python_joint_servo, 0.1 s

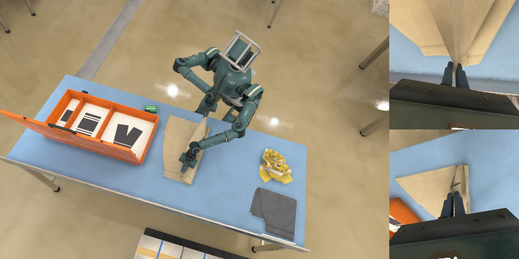R joints 107 4 -89 101 -81 84 -116, 359 89 181, 14 9 -99, -55 84 0, 5. L joints 95 25 -111 50 83 -57 49, 718 280 80, 48 16 -86, -30 95 0, 8. Torso joints 320. Base. Camera 1172 580 1599, -41 -28 -87, -74 66 14
right.servo_j([1.875, 0.070, -1.559, 1.764, -1.420, 1.470, -2.021])
right.gripper.move(0.005)
left.servo_j([1.654, 0.433, -1.930, 0.867, 1.443, -1.000, 0.854])
left.gripper.move(0.008)
torso.move(0.320)
base.move(0.000, 0.000, 0.000)

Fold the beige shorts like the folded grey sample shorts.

right.servo_j([1.856, 0.128, -1.575, 1.795, -1.439, 1.461, -2.050])
right.gripper.move(0.006)
left.servo_j([1.648, 0.431, -1.934, 0.873, 1.427, -0.983, 0.875])
